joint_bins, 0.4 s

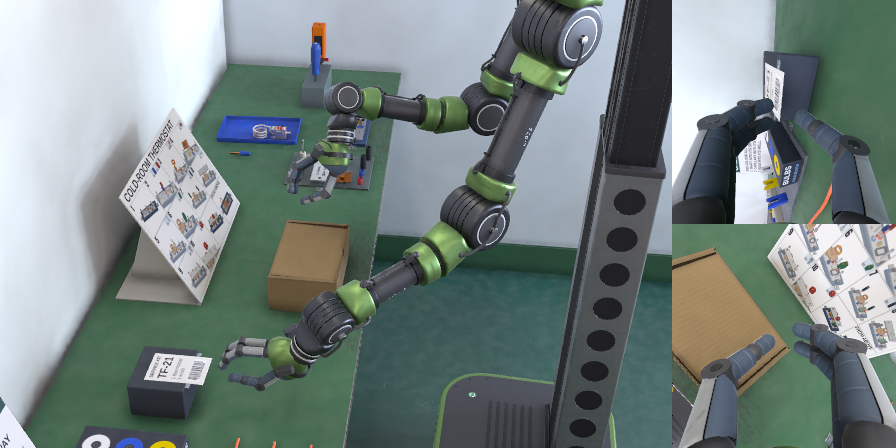R joints -23 14 92 32 -93 40, 592 67 988, 59 32 -74, 78 -47 42, 19, tips 0 -18 145, 12 18 147, -12 18 147. L joints 44 17 62 23 -57 -48, 612 565 889, 94 6 -34, -34 -3 -94, 24, tips 0 21 145, 12 -20 146, -12 -19 147. Torso joints 739. Base. Camera 170 1815 2068, 16 -82 -54, -98 -19 0

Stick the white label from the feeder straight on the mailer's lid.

126 130 126 130 132 137 39 128 128 128 128 128 128 128 128 128 128 128 128 128 128 128 48 128 128 128 128 128 128 128 128 128 128 128 128 128
